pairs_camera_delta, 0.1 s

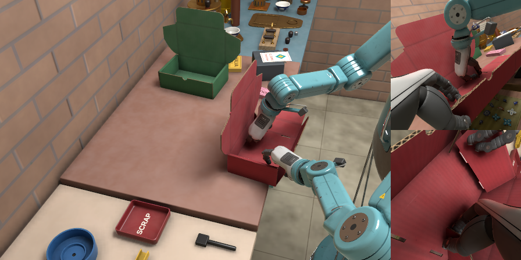R 207 16 1278, 5 22 97, -63 76 -14, 3, tips 18 31 126, 20 46 121, 5 52 123. L 243 106 1113, 1 38 92, 66 69 -29, 36, tips 16 -20 124, 21 -65 125, 4 -78 126. Base. Camera 849, -5 -77 -64

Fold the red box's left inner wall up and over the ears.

R: position x=+6 y=+10 z=+11 rotation rx=+0.2 ry=+1.1 rz=-1.5 grip=-3 thumb thumb_x=-2 thumb_y=+20 thumb_z=-6 index index_x=+0 index_y=+2 index_z=+1 middle middle_x=-1 middle_y=+2 middle_z=+0 | L: position x=-1 y=+3 z=+2 rotation rx=+0.0 ry=+0.1 rz=-0.3 grip=-2 thumb thumb_x=-1 thumb_y=+0 thumb_z=+0 index index_x=+0 index_y=+0 index_z=+0 middle middle_x=+0 middle_y=+2 middle_z=-1 | base forward=+0 left=+0 turn_left=+0.0
